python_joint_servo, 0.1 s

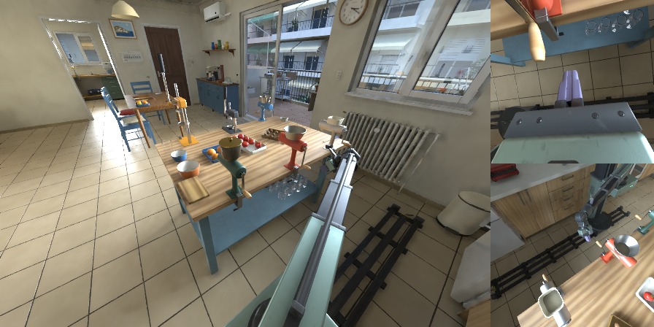R joints 71 188 193 38 -78 -75, 415 -742 870, 64 -1 -77, -2 -100 1, 0. Torso joints 541. Base. Camera 27 119 1441, 68 -49 -55, -58 -81 0
arm.servo_j([1.247, 0.188, 0.193, 0.660, -1.354, -1.308])
arm.gripper.move(0.000)
torso.move(0.541)
base.move(0.000, 0.000, 0.000)

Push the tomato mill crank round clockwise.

arm.servo_j([1.247, 0.188, 0.193, 0.659, -1.356, -1.307])
base.move(0.000, 0.007, 0.001)
